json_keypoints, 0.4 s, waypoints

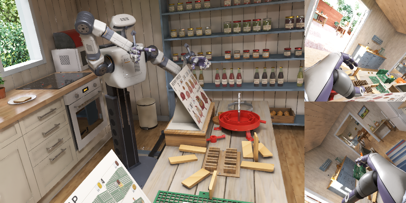R 507 -181 527, 99 10 -2, 10 -99 3, 96, tips 15 -12 123, 21 106 124, 4 106 125, -13 107 122, -28 104 102. L 555 189 368, 47 -84 -29, -88 -42 -20, 57, tips 15 -11 124, 24 -83 126, 6 -83 125, -10 -40 66, -21 -39 60. Base. Camera 1564 -1064 744, -72 61 -34, 67 74 -11
{"right": {"points": [387.8, -193.2, 529.0, 501.4, -123.5, 525.0, 513.0, -238.9, 528.1], "thumb": [14.9, -12.0, 123.1], "index": [21.1, 105.6, 124.2], "middle": [3.9, 106.3, 125.3], "ring": [-12.5, 106.7, 121.6], "little": [-28.1, 104.4, 102.2]}, "left": {"points": [499.3, 289.1, 402.6, 521.2, 172.3, 360.5, 589.3, 205.0, 375.9], "thumb": [15.2, -11.0, 124.3], "index": [23.8, -82.7, 125.6], "middle": [5.8, -83.5, 125.3], "ring": [-9.7, -40.3, 66.3], "little": [-21.1, -38.8, 59.6]}, "base": [0.0, 0.0, 0.000]}

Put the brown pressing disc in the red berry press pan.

{"right": {"points": [388.0, -193.1, 529.1, 501.6, -123.5, 525.1, 513.2, -238.9, 528.2]}, "left": {"points": [560.7, 327.5, 304.0, 568.2, 225.7, 230.5, 638.9, 250.9, 242.1], "thumb": [15.2, -11.1, 124.3], "index": [23.7, -81.8, 125.5], "middle": [6.8, -82.6, 125.1], "ring": [-9.8, -40.4, 65.3]}, "base": [0.0, -0.1, 0.000]}
